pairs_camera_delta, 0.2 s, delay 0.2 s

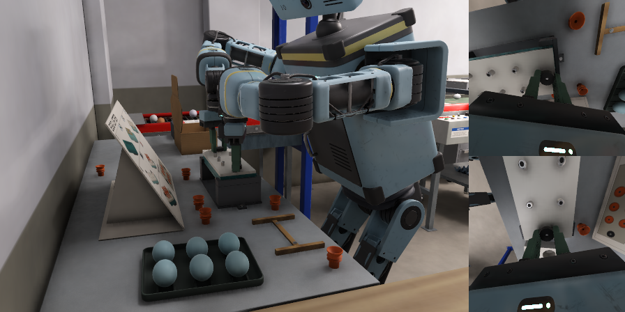R -49 -27 1212, 2 96 26, -91 13 -40, 25. L 6 25 1023, 2 96 26, -11 26 -96, 25. Base. Camera 404, -2 -96 -27

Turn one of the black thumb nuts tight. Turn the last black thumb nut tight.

R: position x=+0 y=+1 z=+1 rotation rx=-0.7 ry=-21.8 rz=-5.8 grip=+11 | L: position x=+0 y=-1 z=+2 rotation rx=+0.2 ry=-21.8 rz=-6.0 grip=+11 | base forward=+0 left=+0 turn_left=+0.0
